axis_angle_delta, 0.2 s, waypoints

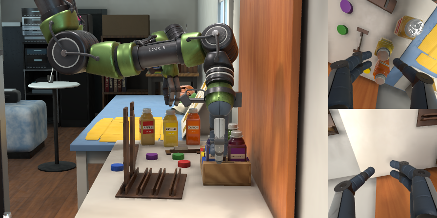R 568 -390 161, 1 7 -100, 7 100 7, 32, tips 0 -25 145, 12 24 147, -12 24 146. L 456 375 166, 2 -7 -100, -36 93 -7, 44, tips 0 31 146, 12 -30 147, -12 -30 147. Base. Camera 475 -1487 425, -2 99 -15, 100 2 0

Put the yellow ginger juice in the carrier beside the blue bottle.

right position: 0.0 0.0 0.0; rotation: 0.98 -0.19 0.04 0.1; gripper: 3.1; thumb: 0.0 0.0 0.0; index: 0.0 0.0 0.0; middle: 0.0 0.0 0.0
left position: 0.0 0.0 -2.2; rotation: 0.20 -0.97 0.14 0.1; gripper: 4.5; thumb: 0.0 0.1 0.0; index: 0.0 -0.1 0.0; middle: 0.0 -0.1 0.0
base: 0.0 0.0 0.0
